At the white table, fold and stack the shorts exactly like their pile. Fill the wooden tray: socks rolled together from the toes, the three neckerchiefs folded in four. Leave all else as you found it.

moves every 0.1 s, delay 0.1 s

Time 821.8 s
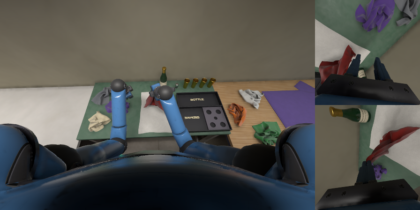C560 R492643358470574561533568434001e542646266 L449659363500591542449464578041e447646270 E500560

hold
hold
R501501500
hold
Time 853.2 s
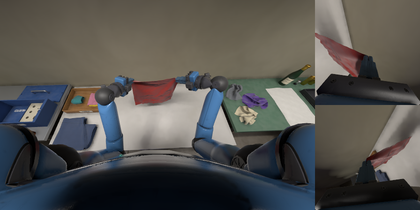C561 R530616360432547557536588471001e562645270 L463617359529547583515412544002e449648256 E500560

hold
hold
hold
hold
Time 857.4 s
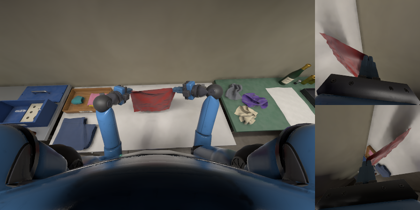C560 R526631350429552547528582451001e557648259 L458630349528559576521419555002e446650245 E500560

R495516488495500502500 L495516488497500501500
R496516488495500502500 L495516488497500502500
R496515489495501502500 L495516489497500502500
R495515489495501502500 L495515489497501501500
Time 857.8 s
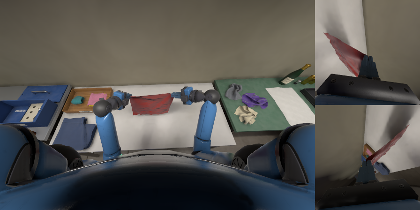C560 R524638345427553543525579445001e556649253 L456638344527562573522422558002e447649238 E500560

R495515489495500501500 L495515489497501501500
R496514489495500501500 L495514490497500501500
R497513490495500502500 L496513491497500501500
R497512491495500502500 L496512491497500501500
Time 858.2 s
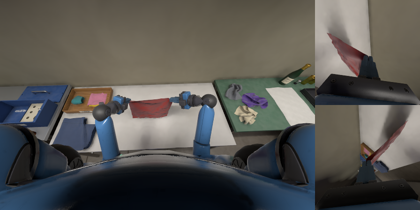C560 R522644340426555539523576439001e555649247 L453644340527566570524425562002e448649232 E500560

R497511492495501501500 L496511492497501501500
R497510493495501501500 L497510493497501501500
R498508494495500502500 L497508494497500501500
R499506495495500502500 L498507495497500501500
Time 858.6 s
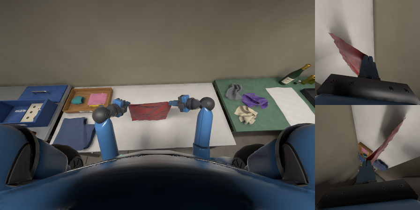C560 R520648337425556536521571433001e555650244 L452648336526569567525428565002e449649229 E500560

R499504497495501502500 L499505497497500501500
R499502498496501501500 L499502498497500501500
R500501499498500501500
L500500500
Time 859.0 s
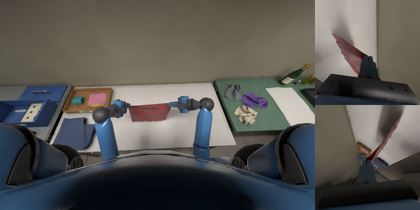C560 R520650336424556533519568429001e554650244 L452650335526572565526431567002e449649230 E500560

hold
hold
hold
hold
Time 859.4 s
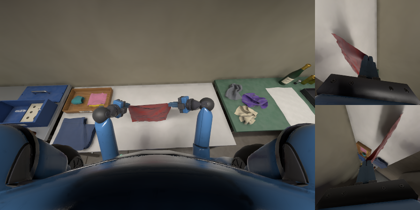C560 R520650336424556533519568429001e555650244 L452650335526572565526431567002e449649230 E500560

R499499501 L499500500
L498500501
hold
hold
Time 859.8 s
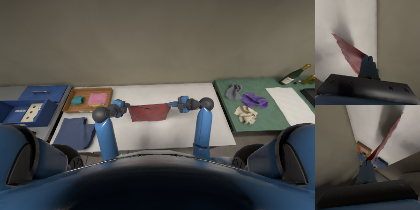C560 R520650336424556533519568429001e555650244 L451650336526572565526431567002e449649230 E500560

hold
hold
hold
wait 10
R500502500500500499500 L500502499
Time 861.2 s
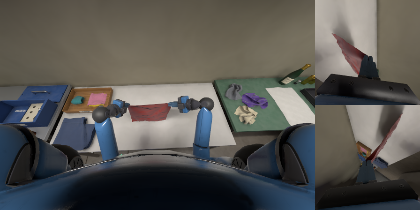C560 R520650336424556533519568429001e555650244 L451650336526572565526431567002e449649230 E500560

R500505500501500498500 L500505499
R500509500 L500509500
R499512499501499499500 L500511500
R499512499501499499500 L500512500
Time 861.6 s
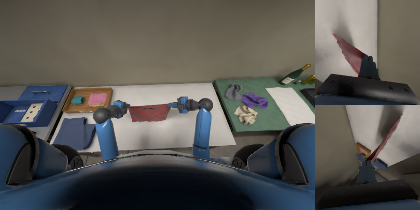C560 R520653336425557533521569430001e554650243 L451653336526572565526431567002e449648228 E500560

R500511500502500498500 L500512500
R500510502502500498500 L500510502
R500509505502499498500 L500509504
R500508509502499498500 L500508508
